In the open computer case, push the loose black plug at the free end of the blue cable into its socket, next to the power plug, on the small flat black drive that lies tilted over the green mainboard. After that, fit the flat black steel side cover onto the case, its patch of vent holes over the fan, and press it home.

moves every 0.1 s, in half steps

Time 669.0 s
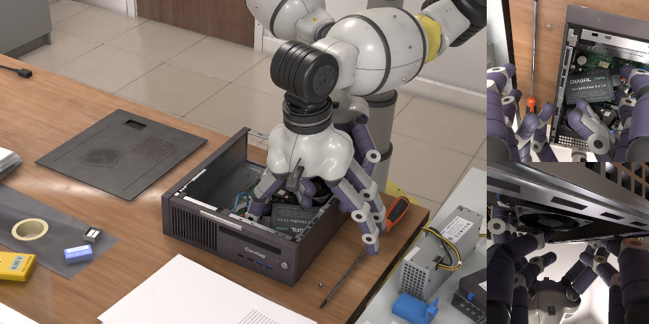C534 R542707535491550414600506493050t529463734i529538734m471538735r471462735e488628702 L537718527514599507408511537202t530616734i529385734m471385735r471616735e610640604

L500500500495502491500r500499501
Ri500499500r500499499 L500500500495502491500r500499500
Rr500500499 L501500502494502490500t500495502
Rt500499501 L501500502494502490500
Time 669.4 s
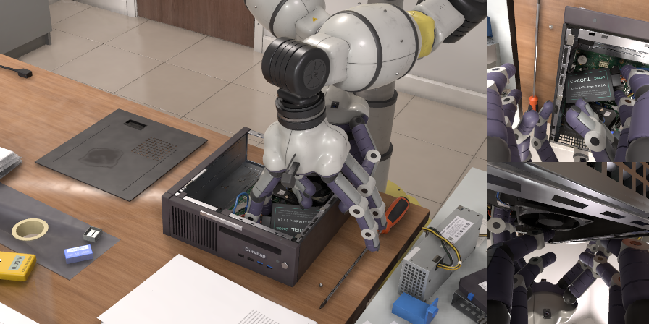C534 R542707535492550414600506494050t530463734i529538734m471538735r471462734e488628702 L537717527518598503409516537202t530616735i529385734m471385735r471614735e608638605

Rr500501500 L501502502494502490500r500501500
L501502502495502491500
Rt501498501i500498500 L501500502494502490500t499495501
L501502502494502490500t499495501
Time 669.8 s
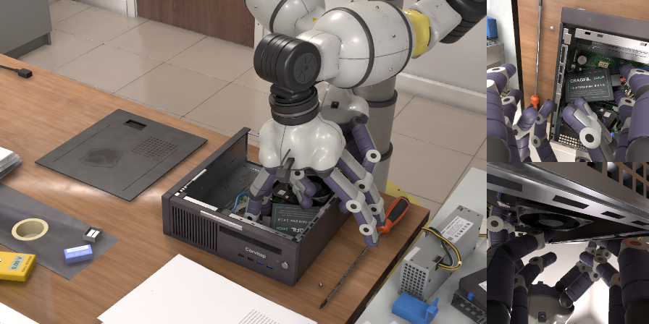C534 R542707535492550414600506494050t529463735i529538735m471538735r471462734e488628702 L536716527522598499410520538202t529616734i529385734m471385735r471616735e607639605

L501500502495502488500
R496506498 L501500502495502488500
L501500502495502488500
L501502502495502488500t500495502
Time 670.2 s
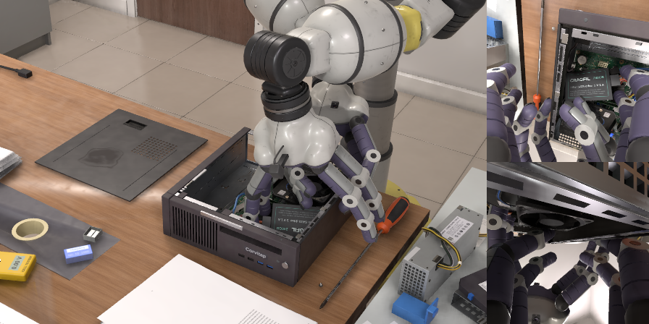C534 R542707535492550414600506494050t530463735i529538735m471538735r471462734e488628702 L536715528526597497411525538202t529615734i529385734m471385735r471616735e604637607

Rt500497501 L501502502494502490500
L503502503494502490500
L504502502495502488500
Rt501497500i500497499 L501502502495502488500
